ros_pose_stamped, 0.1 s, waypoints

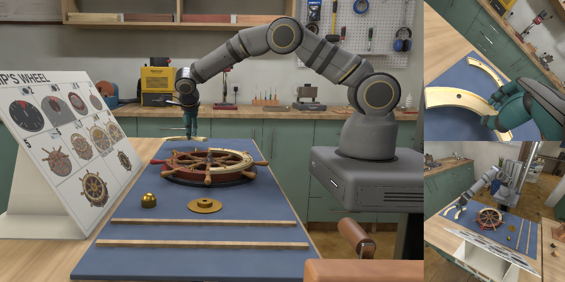R 539 -265 53, 1 0 -100, -16 -99 0, 19, tips 12 23 105, 18 54 106, 4 55 105. Base. Camera 450 808 268, 1 -98 -21, -100 -2 1
pose: {position: {x: 0.5389, y: -0.2652, z: 0.0526}, orientation: {x: -0.997, y: 0.081, z: -0.004, w: 0.000}}
gripper: {position: 0.0188}
thumb: {thumb_x: 0.0124, thumb_y: 0.0230, thumb_z: 0.1048}
index: {index_x: 0.0184, index_y: 0.0539, index_z: 0.1058}
middle: {middle_x: 0.0035, middle_y: 0.0550, middle_z: 0.1053}
base: {forward: 0.0000, left: 0.0000, turn_left: 0.000}

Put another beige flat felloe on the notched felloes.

pose: {position: {x: 0.5350, y: -0.2148, z: 0.0832}, orientation: {x: -1.000, y: -0.028, z: -0.004, w: 0.001}}
gripper: {position: 0.0038}
thumb: {thumb_x: 0.0134, thumb_y: 0.0368, thumb_z: 0.1009}
index: {index_x: 0.0177, index_y: 0.0443, index_z: 0.1028}
middle: {middle_x: 0.0036, middle_y: 0.0494, middle_z: 0.1034}
base: {forward: 0.0003, left: -0.0008, turn_left: 0.001}
